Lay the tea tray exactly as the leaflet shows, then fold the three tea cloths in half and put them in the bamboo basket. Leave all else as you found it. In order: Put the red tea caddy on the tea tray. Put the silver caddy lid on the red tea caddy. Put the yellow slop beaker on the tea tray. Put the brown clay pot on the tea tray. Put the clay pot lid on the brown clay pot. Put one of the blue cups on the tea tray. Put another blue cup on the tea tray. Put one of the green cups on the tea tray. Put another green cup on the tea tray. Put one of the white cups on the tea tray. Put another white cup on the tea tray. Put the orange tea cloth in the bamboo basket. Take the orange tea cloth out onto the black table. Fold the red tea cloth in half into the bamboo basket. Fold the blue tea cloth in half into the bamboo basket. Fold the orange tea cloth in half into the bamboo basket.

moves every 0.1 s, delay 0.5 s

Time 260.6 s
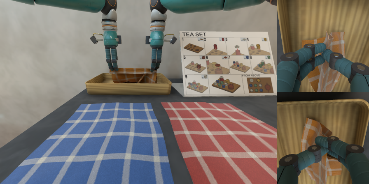C522 R517514365500600508500508400000t500501641i512498642m488513647e564465304 L469514364500600508500492600000t500507644i512497646m488497646e421462302 E500523

hold
hold
Rt500501499m500491497
Rm500486493
hold
Rm500486493
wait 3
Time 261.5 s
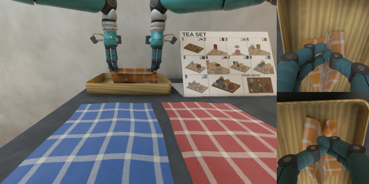C522 R517514365500600508500508400000t500502640i512499642m488513647e564465304 L469514364500600508500492600000t500507644i512497646m488497646e421462302 E500523

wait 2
R500498500 L500498500
R500495500501500500500 L500495500501500500500
R500491500 L500491500
R500489501502500500500 L500489500502500500500
R500486501502500500500 L500486500502500500500
R500484501503500500500 L500484499503500500500
R500481501503500500500e503488499 L501481499503499500500
R500479501503500500500e503486499 L500479499503500500500
R500476500504500500500 L500477499504500500500
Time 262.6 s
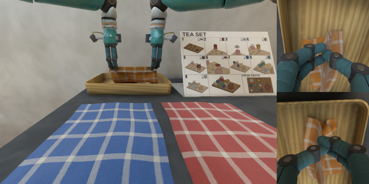C522 R517511365500600509500509400000t500502639i512499642m488512647e565464304 L469511364500600510500490600000t500507644i512497646m488497646e421461302 E500523

R500476499504500500500 L500478498504500500500
R500474498504500500500 L501475497504500500500
R500476497504500500500 L500475495503500500500
R500477495504500500500 L500476494503500500500
R500476494504500500500 L501477494504500500500
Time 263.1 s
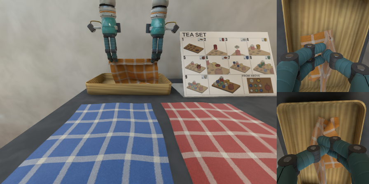C522 R517501366500599515500515401000t500502639i512499642m488512647e567458303 L469501364500599516499484599000t500507644i512497646m488497646e418456301 E500523

R500476493504500500500 L500477493504500500500
R500478492503500500500 L500478492504500500500
R500479492503500500500 L500479492503500500500
R500481492503500500500 L500481492503500500500
R500483493503500500500 L501483493503500500500
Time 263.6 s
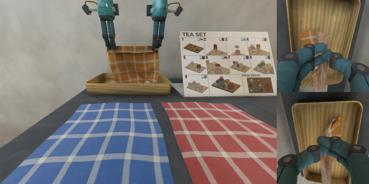C522 R517488364500597523500523403000t500502639i512499642m488512647e570452302 L470488362500597523499477597000t500507644i512497646m488497646e416449299 E500523

R500484494502500500500 L500485494502500500500
R500486495502500500500 L500487494502500500500
R500489495502500500500 L500489495502500500500
R500490496 L500490496
R500491496501500500500 L500491496501500500500
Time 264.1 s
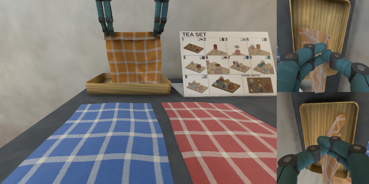C522 R517476360500596529500529404000t500502639i512499642m488512647e572447301 L470476358500595530499470595000t500507644i512497646m488497646e413444297 E500523

R500494497501500500500 L500494497
R500496498501500500500 L500496498501500500500
L500497500
R500499500
L500500500
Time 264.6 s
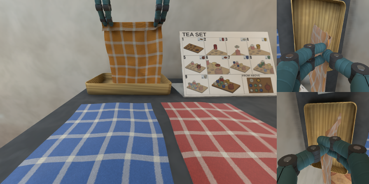C522 R517469358500594533501533406000t500502639i512499642m488512647e573444300 L470470355500594533499467594000t500507644i512497646m488497646e412441296 E500523

hold
hold
hold
hold
hold
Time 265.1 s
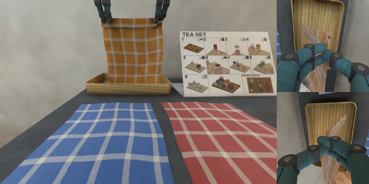C522 R517467357500594534500534406000t500502639i512499642m488512647e573443300 L470468355500594534499466594000t500507644i512497646m488497646e412441296 E500523

hold
hold
hold
hold
hold
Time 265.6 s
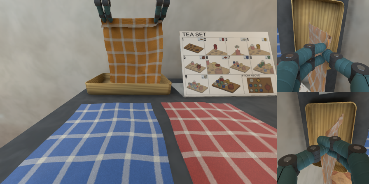C522 R517467357500594534501534406000t500502639i512499642m488512647e573443300 L470468354500594534500466594000t500507644i512497646m488497646e412441296 E500523

hold
hold
hold
hold
hold
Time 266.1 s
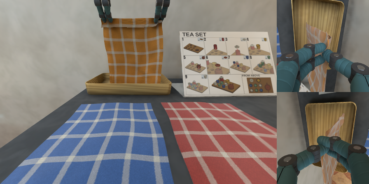C522 R517467357500594534501534406000t500502639i512499642m488512647e573443300 L470468354500594534499466594000t500507644i512497646m488497646e412441296 E500523

hold
hold
hold
hold
hold
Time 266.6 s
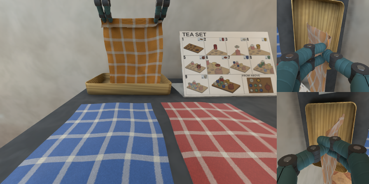C522 R517467357500594534501534406000t500502639i512499642m488512647e573443300 L470468354500594534500466594000t500507644i512497646m488497646e412441296 E500523

hold
hold
R500501499 L500501499
R500502497 L500502497
R501503496 L500503496
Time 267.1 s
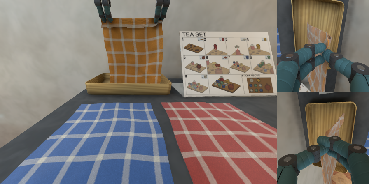C522 R517467357500594534501534406000t500502639i512499642m488512647e573443300 L470468354500594534500466594000t500507644i512497646m488497646e412441296 E500523

R501504496 L500504496500499500500
R500506496e506500498 L500506496
R500507496 L499508496
R500508500 L499509500
R500510505 L500510505
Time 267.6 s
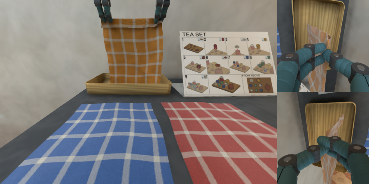C522 R517468356500594534501534406000t500502639i512499642m488512647e574444300 L470469354500594534500466594000t500507644i512497646m488497646e411441296 E500523

R500509509 L500510509
R500509511501500500500 L500509510501500500500
R500508511 L500508511
R500507512502499500500 L500507512502500500500
R500507512 L500507513
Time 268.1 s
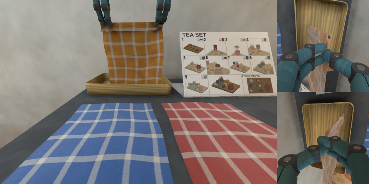C522 R517472355500594534501534406000t500502639i512499642m488512647e576446300 L469473352499594534499466594000t500507644i512497646m488497646e410443296 E500523

R500508512502500500500 L499508513502500500500
R500508512 L499508512
R500508512502500500500 L500508511501500500500
R500508512 L500509511502500500500
R500509511501500500500 L500509512
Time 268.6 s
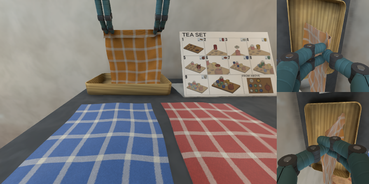C522 R517477361500593536501536407000t500502639i512499642m488512647e574448301 L470477359499593536499464593000t500507644i512497646m488497646e411446297 E500523

R499509511502500501500 L499509512502500500500
R500509511 L500509511
R500509511502500500500 L500509510501500500500
R500510511 L500509511501500500500
R500510511 L499510511502500500500
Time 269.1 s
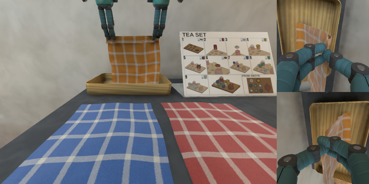C522 R517481368500592538501538408000t500502639i512499642m488512647e572450302 L469482365499592538499462592000t500507644i512497646m488497646e413448298 E500523

R500509511501500500500 L500510511
R500509510502500500500 L500510511501500500500
R500510510 L500509510502500500500
R500510511502500500500 L500509510
R500509511 L499510510502500500500
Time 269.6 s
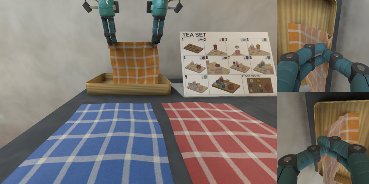C522 R517486374499591541501541409000t500502639i512499642m488512647e570453302 L469487372499591540499459591000t500507644i512497646m488497646e415451299 E500523

R500510510502500500500 L499511511
R500510510502500500500 L500511511502500500500
R500510510502500500500 L500510510
R500510510502501500500 L500510510502500500500
R500510510502501500500 L500510510502500500500
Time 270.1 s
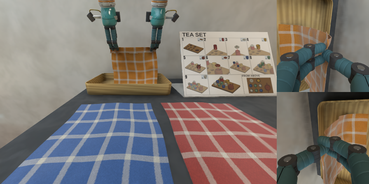C522 R517492380500590543501543410000t500502639i512499642m488512647e567456303 L469492377499590543499457590000t500507644i512497646m488497646e417454300 E500523

R500510509502500500500 L499510509502500500500
R500509508 L499509508502500500500
R500508508502500500500 L500508508
R500507508 L500507508501500500500
R500507507501500500500 L500507507502500500500
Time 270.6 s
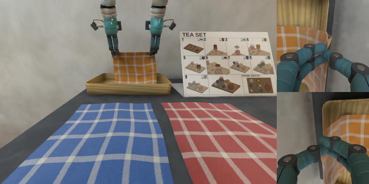C522 R517497386500589546501546411000t500502639i512499642m488512647e565459304 L469498383499589546499454589000t500507644i512497646m488497646e420457301 E500523

R500506506501500500500 L499506506
R500505505 L500505505
R500505504501500500500 L500505505501500500500
R500504504 L500505504
R500504504501500500500 L500504503
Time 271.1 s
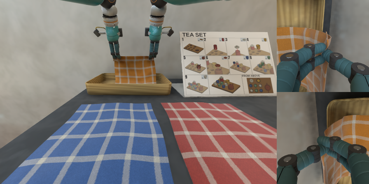C522 R517502390500588548501548412000t500502639i512499642m488512647e562461304 L469503388499588548499452588000t500507644i512497646m488497646e422460302 E500523

R500502503 L500502503
hold
L500500500
R500500500
hold
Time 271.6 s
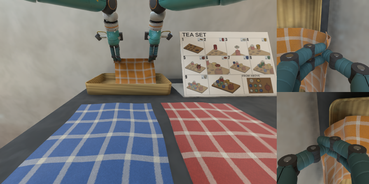C522 R517505393500587550501550413000t500502640i512499642m488512647e560463304 L469506391500587550499450587000t500507644i512497646m488497646e424461302 E500523

hold
R500501499499500500500 L500501499
R500502497 L500502497499500500500
R500502496498500500500 L499502496498500500500
R501503495497500500500 L500502495498500500500
R500504494496500500500 L500503493497500500500
R500505493496500500500 L500504492496500500500
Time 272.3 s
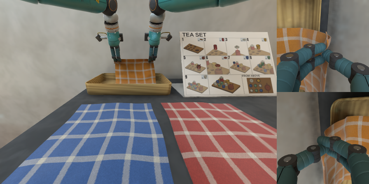C522 R517505393500587550501550413000t500502640i512499642m488512647e560463304 L469506391500587550499450587000t500507644i512497646m488497646e424461302 E500523

R500505492495500500500 L500504491496500500500
R501506491495500501500 L501505490495500500500
R500507490495500500500 L501506489494500500500
R501508490494500500500 L501507489494500500500
R500508490493500500500 L500507489495500500500
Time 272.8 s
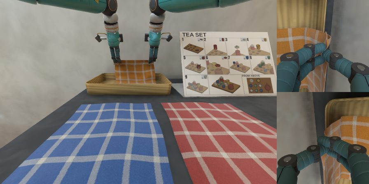C522 R517507391500589545501545411000t500502639i512499642m488512647e560463304 L469508388499589546499454589000t500507644i512497646m488497646e423462302 E500523

R500508490493500500500 L500507489494500500500
R500508490494500500500 L500507489493500500500
R501509490494500500500 L501508489493500500500
R501508490493500500500 L501509490494500500500
R500508490493500500500 L501509490493500500500
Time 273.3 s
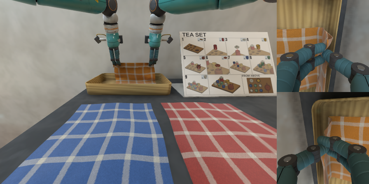C522 R517511385499593536501536407000t500502639i512499642m488512647e560465304 L469511382499593537499463593000t500507644i512497646m488497646e422463302 E500523

R500509491494500500500 L500508490493500500500
R501510491494500500500 L501509490493500500500
R501510491493500500500 L501510491494500500500
R501510492493500500500 L501509492494500500500
R500509493494500500500 L500509492493500500500
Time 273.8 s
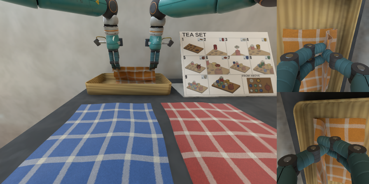C522 R517515379499597524500524403000t500502639i512499642m488512647e559466304 L470516376499597526499474597000t500507644i512497646m488497646e423464302 E500523

R500510492495500500500 L500510492494500500500
R501510493495500500500 L501510492495500500500
R501509494495499500500 L501509493495500500500
R500507494496499500500 L500508494495500500500
R500507494496500500500 L500508495495500500500
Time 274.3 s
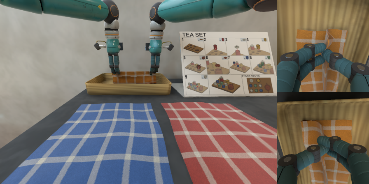C522 R517521374499599512501512401000t500502639i512499642m488512647e556468304 L470521370499599513499487599000t500507644i512497646m488497646e426466303 E500523

R501507496496500500500 L500507495496499500500
R501506497497500500500 L500506496497500500500
R500505497497500499500 L500505497497500500500
R500505497 L501504497497500500500
R500503497498500500500 L500503497
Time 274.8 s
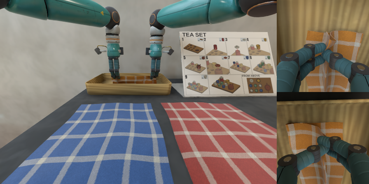C522 R517526370499600503501503400000t500502639i512499642m488512647e555470304 L470526366499600503499497600000t500507644i512497646m488497646e428468303 E500523

R501502498 L500503498499500500500
R500501499
hold
hold
hold
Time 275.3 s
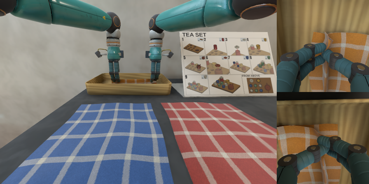C522 R518529368500600498501498400000t500502639i512499642m488512647e552471304 L470529364499600497499503600000t500507644i512497646m488498646e429470303 E500523

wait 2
R500499501 L500498501
R500498502501500500500 L500497502501500500500
R500496503503500500500 L500496503502500500500
R500495504503500500500 L500495504503500500500
R500494505503500500500 L500494505504500500500
R499492506504500500500 L500493506504500500500
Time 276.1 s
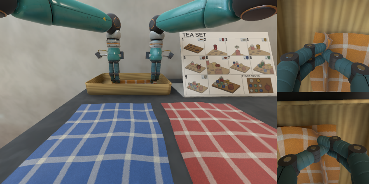C522 R518529368500600497501497400000t500502639i512499642m488512647e552471304 L470529364499600497499503600000t500507644i512497646m488498646e430470303 E500523

R500491507505501500500 L500492507505500500500
R500490508506501500500e507492501 L500491508505500500500
R500489509506500500500 L500490509506500500500
R500489510506500500500 L500490510506500500500
R500491510507500500500 L499490511506500500500
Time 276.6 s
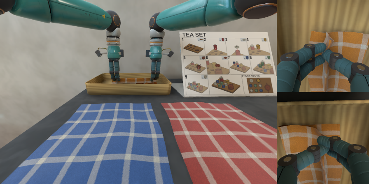C522 R518527370500600502501502400000t500502639i512499642m488512647e554470304 L470527366500600502499498600000t500507644i512497646m488497646e428468303 E500523

R500490511507500500500 L500490511507500499500
R500491511507500500500 L500491511507500499500
R500491512507500500500 L500492511507500500500
R500492512506500500500 L500493512507500500500
R500492513507500500500 L500493513507500500500
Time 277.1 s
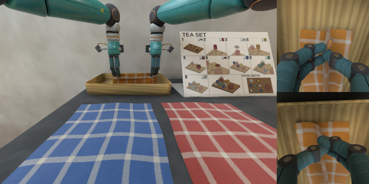C522 R518521375500599513501513401000t500502639i512499642m488512647e557467304 L470521371500599513499487599000t500507644i512497646m488497646e427466303 E500523

R500493512507500500500 L499493513507500500500
R500494512506500500500 L499494512506500501500
R500499508 L500498508
R500504502 L500503503
R500509497497500500500 L500508498498500500500
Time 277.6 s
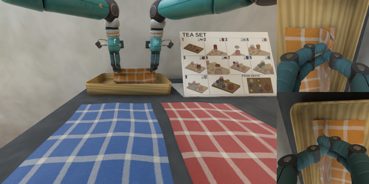C522 R518516382500597526501526403000t500502639i512499642m488512647e557465304 L470517378500597526499474597000t500507644i512497646m488497646e426464303 E500523

R501511494494500500500 L501511494495500499500
R500512492493500500500 L501512492493500499500
R500512492494500500500 L500512491493500500500
R500513492494500500500 L500512492493500500500
R500512492494500500500 L500512492493500500500
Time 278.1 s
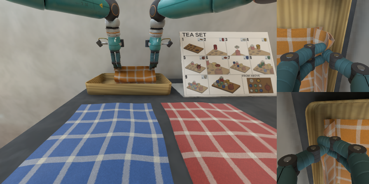C522 R518515386500595532501532405000t500502639i512499642m488512647e556465304 L470516382499595532499468595000t500507644i512497646m488497646e427464303 E500523

R500511493494500500500 L500511493494500500500
R500510493495500500500 L500509493495500500500
R500508494495500500500 L500508494496500500500
R500508495495500500500 L500508495496500500500
R499507495496500500500 L500507495496500500500
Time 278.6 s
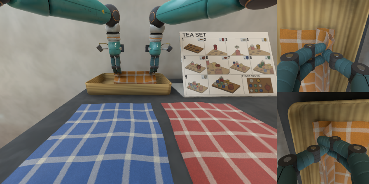C522 R518522382500598520501520402000t500502639i512499642m488512647e552467304 L470522378500598519499481598000t500507644i512497646m488497646e431467303 E500523

R500507496497500500500 L500506496496500500500
R501506497497500500500 L500506496497500500500
R500504497 L500505497498500500500
R499503497498500500500 L499504498498500500500
R501503498 L500503498498500500500
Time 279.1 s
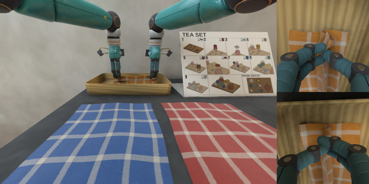C522 R518527378500599510501510401000t500502639i512499642m488512647e546469303 L470527374500599511499489599000t500507644i512497646m488497646e433469303 E500523

hold
R501501500
hold
hold
hold
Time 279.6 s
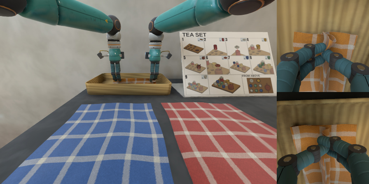C522 R518530376500600505501505400000t500502639i512499642m488512647e543469303 L470530372500600505499495600000t500507644i512497646m488497646e435470303 E500523

R500499501 L500498501501500500500
R500497502501500500500 L500497502
R499495503502500500500 L500495503502500500500
R500494503503500500500 L501494503503500500500
R500492504504500500500 L500493504504500501500
R500492505504500500500 L500492505504500501500
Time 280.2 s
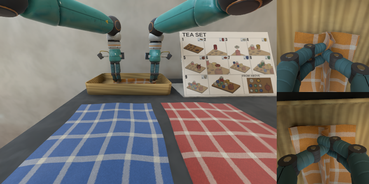C522 R518530376500600505501505400000t500502639i512499642m488512647e543469303 L470530372500600506499494600000t500507644i512497646m488497646e434470303 E500523

R500490506504500500500 L500490506504500500500
R499488506505500500500 L499489507505500500500
R500488507505500500500 L500488508506500500500
R501488508506500500500 L500487508506500500500
R500487509506500500500 L500487508506500500500
